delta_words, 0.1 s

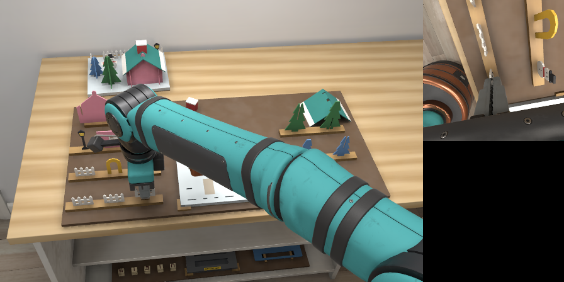R -116 788 590, 0 100 0, -13 0 99, 2. Camera 841, 2 73 68, 100 -3 0

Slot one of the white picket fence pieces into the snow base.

R right 27 up 20 away 2 tipaway 0 close 2
